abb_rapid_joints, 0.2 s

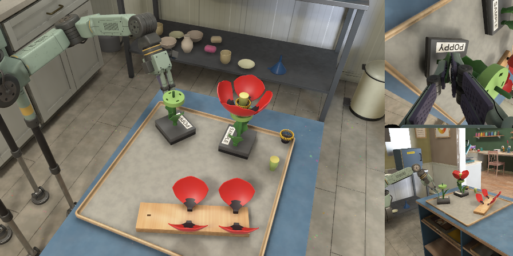R joints -95 93 72 102 73 74 -77, 700 275 104, 51 -26 -82, 77 -29 57, 6. Torso joints 609. Base. Camera 1169 -475 816, -33 64 -70, 89 46 0
MoveAbsJ [-94.7,92.6,71.7,102.5,72.6,73.7,-77.3], vmax, fine, tool0;
g_MoveTo 6.1;
Set_torso [609.2];
Set_base [0.0,0.0,0.0];

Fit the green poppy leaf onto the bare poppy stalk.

MoveAbsJ [-95.0,92.9,72.0,103.8,74.1,72.7,-77.6], vmax, fine, tool0;
g_MoveTo 7.4;
